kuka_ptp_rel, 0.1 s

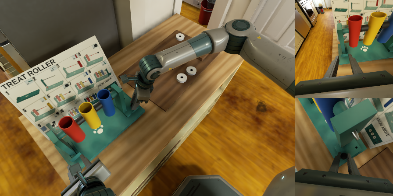R joints 88 22 -97 90 -98 66 20, 688 -15 919, 19 23 -95, 76 -65 0, 26. L joints 28 39 -16 133 -151 97 36, 627 314 988, 74 -1 -67, -1 -100 0, 40. Torso joints 713. Base. Camera 358 244 1623, 37 -40 -84, -73 -68 0

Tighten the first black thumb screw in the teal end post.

R: PTP_REL {A1 0.01, A2 0.02, A3 0.02, A4 0.08, A5 -0.05, A6 0.03, A7 0.07}
R: GRIP(0.0)
L: PTP_REL {A1 -0.03, A2 0.02, A3 0.03, A4 0.06, A5 0.01, A6 0.01, A7 0.02}
